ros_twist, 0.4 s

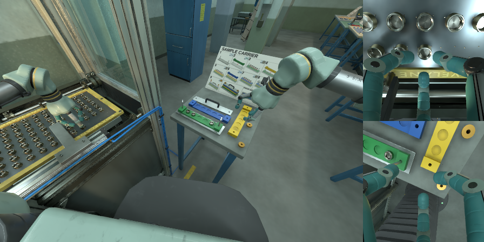R 530 -219 160, 20 18 -96, -60 -76 -27, 48, tips 0 -47 147, 21 12 147, -21 12 147. L 433 583 82, 0 -1 -100, 100 3 0, 32, tips 0 24 146, 21 -12 146, -21 -12 147. Base. Head 8 47. Camera 104 13 532, 67 9 -73, 14 -99 0

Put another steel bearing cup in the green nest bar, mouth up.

right_twist: {linear: {x: 0.000, y: 0.000, z: 0.000}, angular: {x: 0.00, y: 0.00, z: 0.00}}
right_gripper: {position: 0.048}
right_thumb: {thumb_x: 0.000, thumb_y: 0.000, thumb_z: 0.000}
right_index: {index_x: 0.000, index_y: 0.000, index_z: 0.000}
right_middle: {middle_x: 0.000, middle_y: 0.000, middle_z: 0.000}
left_twist: {linear: {x: 0.000, y: -0.001, z: 0.000}, angular: {x: 0.00, y: 0.01, z: 0.00}}
left_gripper: {position: 0.032}
left_thumb: {thumb_x: 0.000, thumb_y: 0.000, thumb_z: 0.000}
left_index: {index_x: 0.000, index_y: 0.000, index_z: 0.000}
left_middle: {middle_x: 0.000, middle_y: 0.000, middle_z: 0.000}
cmd_vel: {linear: {x: 0.000, y: 0.000}, angular: {z: 0.000}}
head: {pan: 0.00, tilt: 0.00}
